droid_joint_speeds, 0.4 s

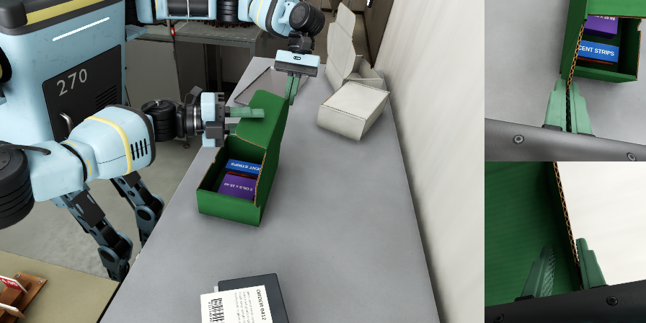R joints 97 31 -100 113 -17 -56 11, 574 -6 236, 88 47 -4, 5 0 100, 26. L joints 102 38 -80 70 111 -78 -56, 595 184 191, 2 -53 -85, -100 -6 2, 2. Torso joints 478. Base. Camera 756 -536 600, -29 70 -65, 92 38 1

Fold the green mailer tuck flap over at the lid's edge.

[0.23, 0.01, 0.04, 0.04, 0.76, 0.07, -0.16, 0.68, 0.00, 0.00, 0.00, 0.00, 0.00, 0.00, 0.00, 1.00, 0.000, 0.000, 0.000, 0.000]
